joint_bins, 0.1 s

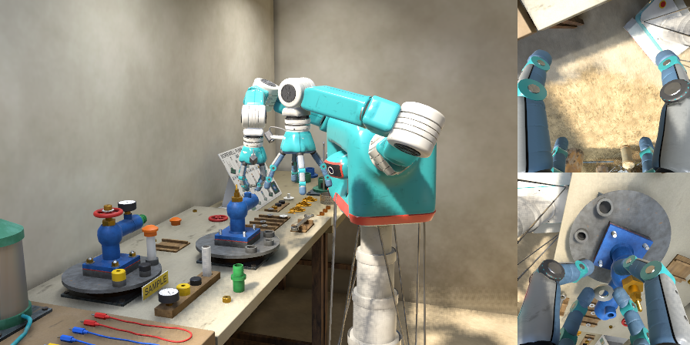R joints 113 22 -87 88 -69 84 -47, 392 24 245, 3 -11 -99, 67 -74 10, 33, tips 0 -23 123, 23 0 123, 0 23 123, -24 0 123. L joints 53 104 -25 124 -63 102 -46, 305 403 328, 0 0 -100, 0 -100 0, 126, tips 0 73 123, 73 0 123, 0 -73 123, -73 0 123. Torso joints 451. Base. Camera 481 1699 605, -6 -98 -19, -100 7 -2

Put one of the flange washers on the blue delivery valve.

121 119 125 122 121 124 111 62 128 128 128 128 128 128 128 128 128 128 128 128 129 127 128 128 128 129 129 255 128 128 128 128 128 128 128 128 128 128 128 128 128 128 128 128
